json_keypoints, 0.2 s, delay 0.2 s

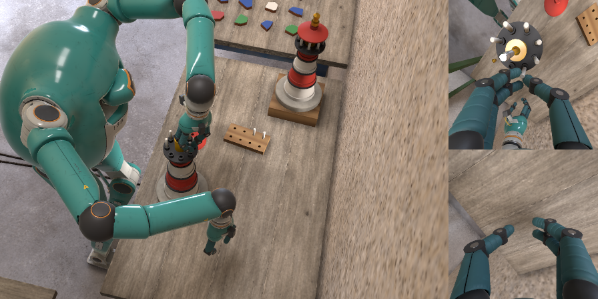R 530 -307 133, 0 0 -100, 37 93 0, 30, tips 0 -24 145, 12 23 146, -12 23 147. L 402 -121 321, -10 0 -100, 76 64 -8, 0, tips 0 7 146, 12 -11 147, -12 -7 146. Base. Camera 633 -941 1504, -10 57 -82, 97 23 4
{"right": {"points": [529.6, -306.2, 253.3, 520.7, -329.8, 133.4, 539.1, -283.7, 133.3], "thumb": [0.0, -23.8, 145.3], "index": [11.5, 22.7, 146.5], "middle": [-11.5, 23.0, 146.7]}, "left": {"points": [413.4, -120.0, 440.3, 409.4, -114.2, 320.1, 394.2, -127.0, 321.6], "thumb": [0.0, 7.4, 145.8], "index": [11.5, -10.9, 147.3], "middle": [-11.5, -6.5, 145.6]}, "base": [0.0, 0.0, 0.000]}

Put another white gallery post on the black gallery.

{"right": {"points": [529.9, -306.4, 252.9, 521.0, -329.8, 133.0, 539.3, -283.9, 132.8], "thumb": [0.0, -23.9, 145.2], "index": [11.5, 22.8, 146.4], "middle": [-11.5, 23.1, 146.7]}, "left": {"points": [417.9, -120.8, 428.2, 410.6, -114.4, 308.1, 395.4, -127.2, 310.0], "thumb": [0.0, 5.2, 144.7], "index": [11.5, -7.4, 146.3], "middle": [-11.5, -7.4, 145.5]}}
